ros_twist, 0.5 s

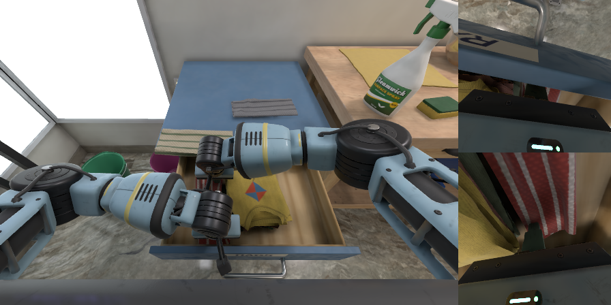R 517 43 21, 21 0 -98, 0 100 0, 0. L 338 29 19, 6 -1 -100, -1 100 -1, 0. Base. Head 0 52. Camera 207 0 570, 62 0 -79, 0 -100 0

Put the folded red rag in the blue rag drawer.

right_twist: {linear: {x: 0.001, y: 0.000, z: -0.005}, angular: {x: 0.00, y: 0.00, z: 0.00}}
right_gripper: {position: 0.000}
left_twist: {linear: {x: 0.000, y: 0.000, z: -0.003}, angular: {x: 0.00, y: 0.00, z: 0.00}}
left_gripper: {position: 0.000}
cmd_vel: {linear: {x: 0.000, y: 0.000}, angular: {z: 0.000}}
head: {pan: 0.00, tilt: 0.00}
